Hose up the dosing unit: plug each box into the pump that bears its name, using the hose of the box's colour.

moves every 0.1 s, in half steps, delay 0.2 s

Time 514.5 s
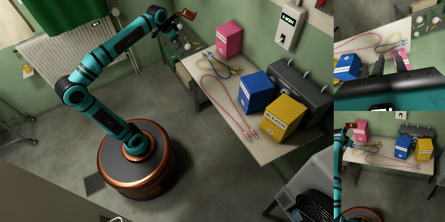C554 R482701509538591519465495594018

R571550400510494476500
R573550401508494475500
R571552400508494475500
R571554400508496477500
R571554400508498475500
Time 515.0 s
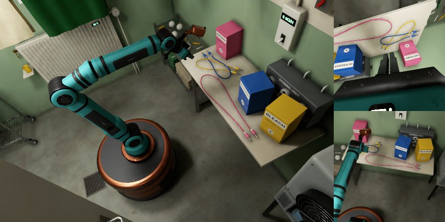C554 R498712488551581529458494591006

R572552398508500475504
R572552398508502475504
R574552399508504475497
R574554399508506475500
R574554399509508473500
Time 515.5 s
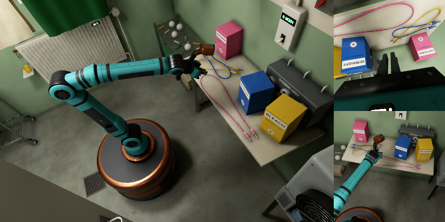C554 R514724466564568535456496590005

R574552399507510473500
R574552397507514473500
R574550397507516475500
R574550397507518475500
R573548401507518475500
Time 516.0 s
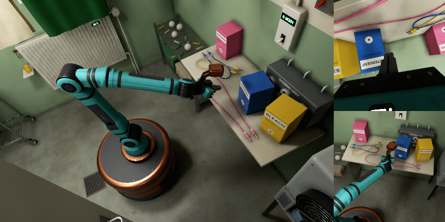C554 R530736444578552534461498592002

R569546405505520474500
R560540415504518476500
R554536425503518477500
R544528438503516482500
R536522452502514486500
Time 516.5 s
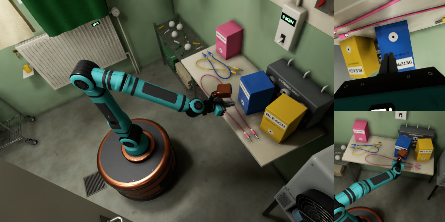C554 R545747424590535526473499596002

R523514466500510489500
R513508479501506492500
R507502490
R502500496501502498500
hold
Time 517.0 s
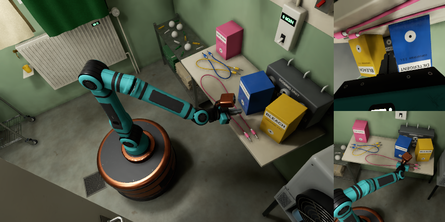C554 R552751415595526519481500598002

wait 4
R497496501
R497494501
hold
hold
hold
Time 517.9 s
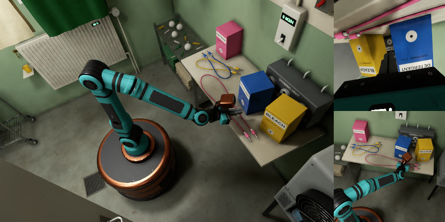C554 R552751414595526518481500598002

R514498504
R533498505
R553500508
R569500508
R579500510500498500500
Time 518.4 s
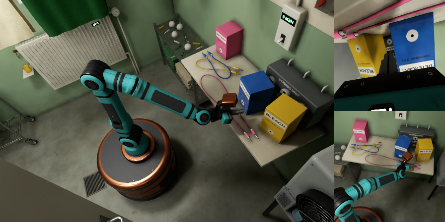C554 R556751415595526518481500598002

R582498511
R578498511
R568498509
R556498506
R542498509499496497500
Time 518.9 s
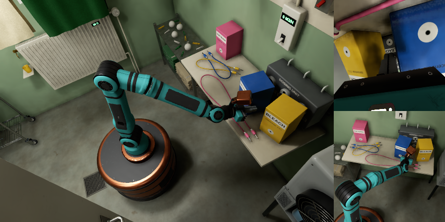C554 R573752417595526519480500598002

R522498525499484497500
R505496544498472499500
R491496557500474500500
R486498568500480500500
R485496576
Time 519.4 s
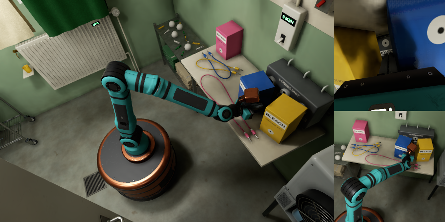C554 R580752421592526528471501596001

R483496580
R479496576
R473494573
R462494564
R452496558
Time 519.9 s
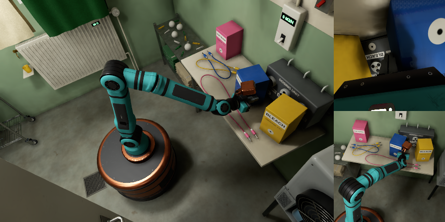C554 R577752435591526533466500594001

R443498552
R438496548
R439496546
R443496552
R452496556
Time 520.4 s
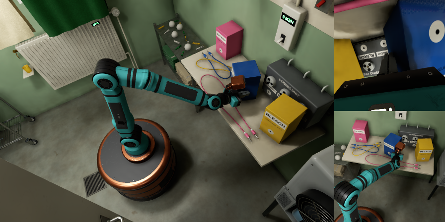C554 R567752445591526532466501594001

R461498562
R473498558
R481498549
R483498525
R478498501
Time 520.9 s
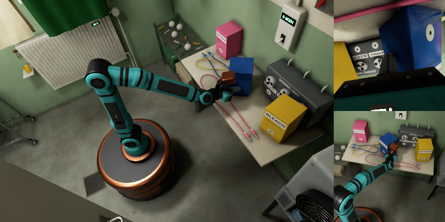C554 R558752455591526532466500594001

R467498481
R452498469
R443498465
R440498468
R447498475
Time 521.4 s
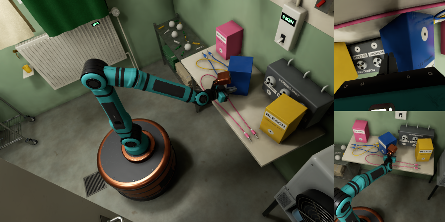C554 R551752454591526534465500594002

R457498479
R471498486
R482498492
hold
hold
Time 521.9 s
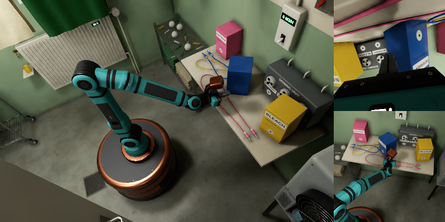C554 R542752449591526534465500594002

hold
hold
hold
R498498499500500500531
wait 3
R490488498
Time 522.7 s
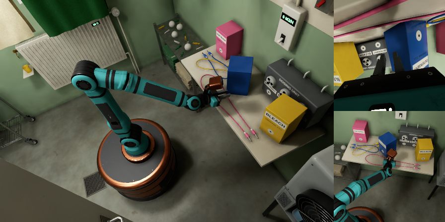C554 R541752448590526534465500594032

R475474492
R470464479499502506500
R476462459499504517500
R493474445497508527500
R509486439496512531500
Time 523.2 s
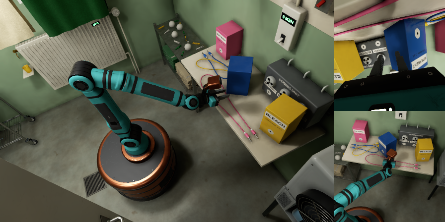C554 R538749447590527534465500594033

R519496436496514531500
R524500439496516531500
R524502439496520529500
R524502439496522529500
R526502439497526527500
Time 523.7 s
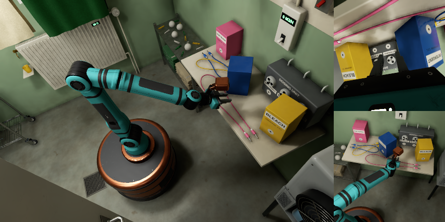C554 R540746434585546526473495596033

R529504438497530527500
R530504441497534523500
R530504441496536520500
R529504443497540516500
R530504445496542514500
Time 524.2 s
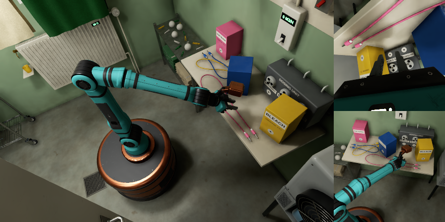C554 R546747421576564509493493600033

R530504450496544509500
R529506452495546507500
R528506455496546505500
R525506456495546502500
R524504460494544499500
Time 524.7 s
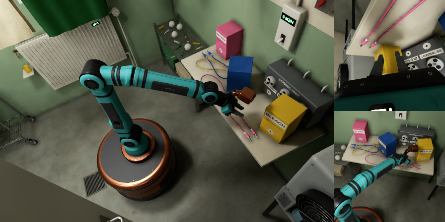C554 R553749410569571486524496597033

R524506465493544497500
R523506466492544494500
R521510466490544493500
R520508467490544493500
R520510469489544491500
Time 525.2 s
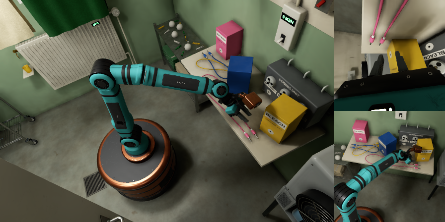C554 R559751401560570461555500583033

R519512471487544490500
R517514475487542490500
R517514477487538490500
R511514479489532491500
R506510485491524492500
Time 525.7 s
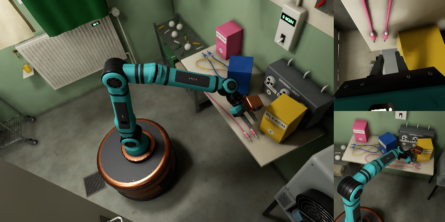C554 R564754394547562438579501561033

R503504493493514495500
hold
R499498497
R498498499500502500500
hold
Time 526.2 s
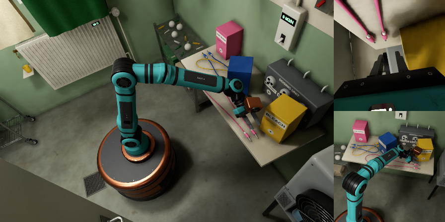C554 R566757391539556427588500547033

hold
hold
R497502501500500500496
R495522502
R492546503
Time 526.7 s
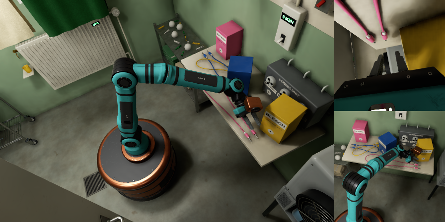C554 R566757391538556427589500546033

R491560505
R494558504
R495550502
R497538501501500498497
R497522501
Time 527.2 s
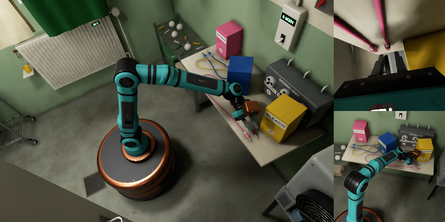C554 R565766392538556426589500546029

hold
hold
R497498501500500500474
hold
hold
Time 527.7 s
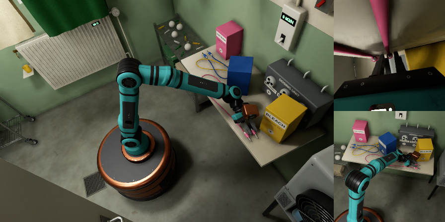C554 R565771392539556427589499546026

hold
hold
hold
R502474496
R505448493
R502420490501500503500
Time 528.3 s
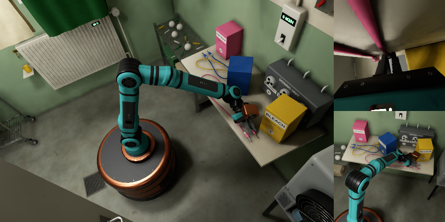C554 R565771392538556427589500546014

R494404489
R476390485504502506500
R457384484505504509500
R432388486506504511500
R413400491505504513500
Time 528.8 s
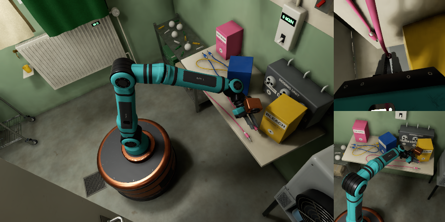C554 R563753389536558427589501546014

R394416498506504516500
R383430509506504518500
R377442524503502519500
R379450540500500520500
R391454562495496517500
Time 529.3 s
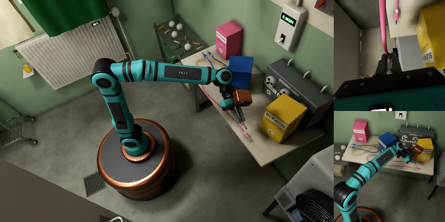C554 R543734389528565429590509544014

R406458582491492516500
R432458604486486512500
R457460616483480508500
R481462627481476505500
R496466631480472502500
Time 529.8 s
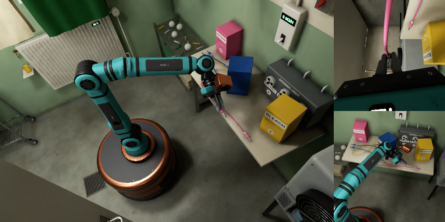C554 R522724405525563427585522548014

R506470633478470500500
R514474634479468498500
R520480637482466497500
R524484638482464497500
R525490639484462496500
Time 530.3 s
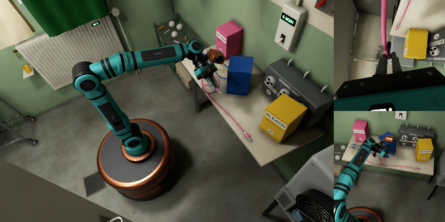C554 R522717433540551424573532560014

R525494641484460496500
R525502641486458496500
R522508642486456496500
R520514641488454497500
R517522640489454500500
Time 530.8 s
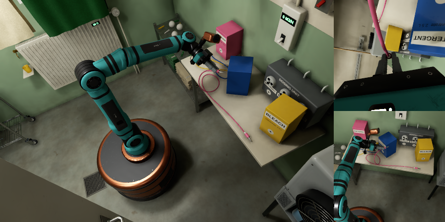C554 R527716463562541433554539574014

R512528635491454501500
R506536633492452503500
R502542629492452503500
R498548627493452506500
R495552624493452506500
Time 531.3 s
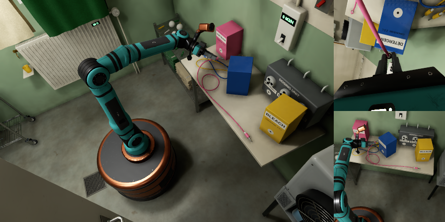C554 R530722493581537454527546585014

R494556621492452508500
R491562618492452508500
R492566616492454508500
R491568613492456508500
R494570606492458508500
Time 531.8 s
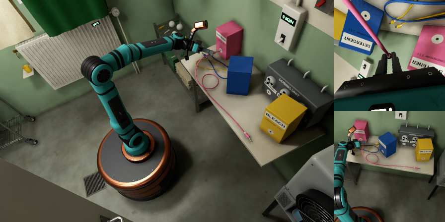C554 R528734519590539482495552585014

R497566594492462508500
R501562579493468506500
R507550560496476505500
R512540542497484503500
R511524524
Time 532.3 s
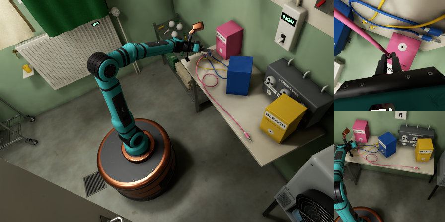C554 R528748540590543504470557576014

R508512512
R502504505500498500500
hold
hold
hold
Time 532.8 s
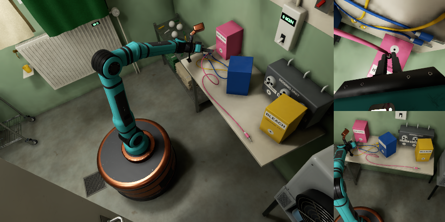C554 R530753544589544508465558574014

hold
hold
hold
R500496496
hold
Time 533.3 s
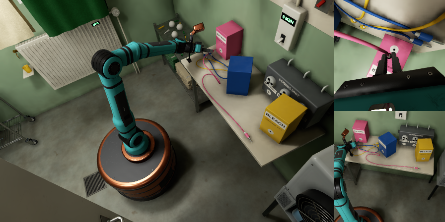C554 R530753545589544508465558574014

hold
hold
R499498497
hold
hold
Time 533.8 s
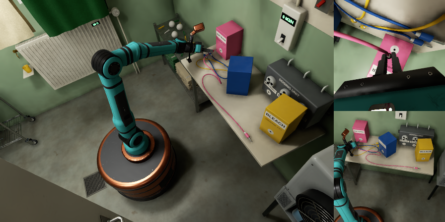C554 R530753544589544508465558574014

hold
hold
hold
hold
hold
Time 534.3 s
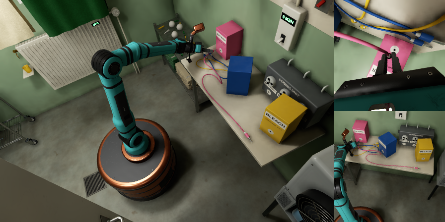C554 R530753544589544508465558574014

R506512502
R513528505502502501500
R518538508
R518534508
R518522508501502498500
R518512508
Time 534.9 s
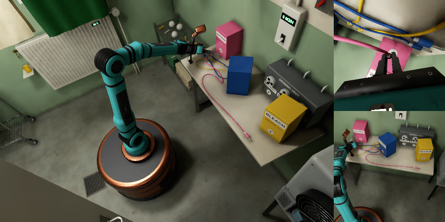C554 R533758545589544508465557574014

R518502508
R518500508
R518498508
R518496508502500501500
R518496508513500505500
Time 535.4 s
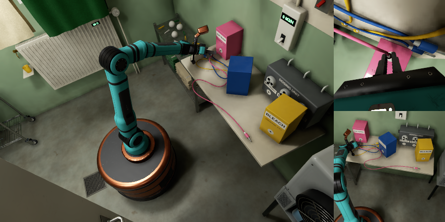C554 R537761548590544507466557575014

R517496507524500510500
R515496506533498514500
R516496504533498514500
R516496504513498505500
R515496506490500493500
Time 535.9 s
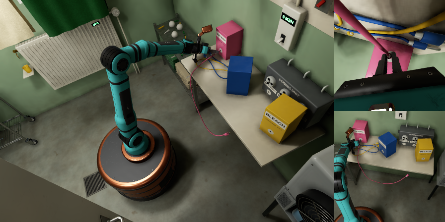C554 R541761549587548514463544582014

R517496507471500486500
R517498507466500483500
R517498507464498482500
R515498506464498482500
R515496506464498482500
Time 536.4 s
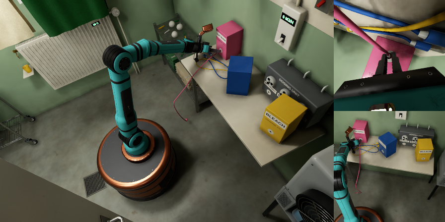C554 R543761550589545508465555576014

R515496506468498484500
R515498506490498493500
R516498504512498503500
R516498504529498513500
R516498503533496514500
